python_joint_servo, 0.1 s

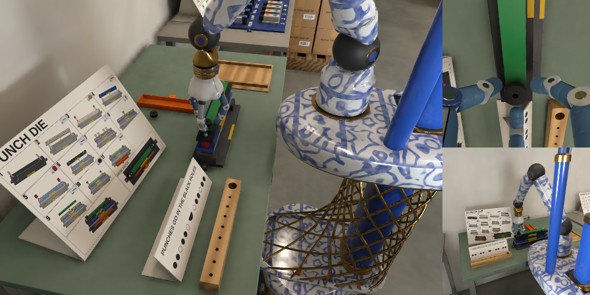R joints -44 25 -30 122 20 38 -147, 422 120 958, 0 0 -100, -84 54 -1, 37, tips 0 -27 147, 23 13 147, -22 14 147. Torso joints 593. Base. Camera 233 854 1530, 15 -73 -66, -98 -20 0
arm.servo_j([-0.771, 0.441, -0.523, 2.125, 0.348, 0.656, -2.557])
arm.gripper.move(0.037)
arm.move_thumb(0.000, -0.027, 0.147)
arm.move_index(0.023, 0.013, 0.147)
arm.move_middle(-0.022, 0.014, 0.147)
torso.move(0.593)
base.move(0.000, 0.000, 0.000)

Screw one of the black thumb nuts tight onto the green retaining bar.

arm.servo_j([-0.770, 0.446, -0.521, 2.126, 0.353, 0.651, -2.553])
arm.gripper.move(0.025)
arm.move_thumb(0.000, -0.021, 0.147)
arm.move_index(0.018, 0.011, 0.147)
arm.move_middle(-0.018, 0.011, 0.147)
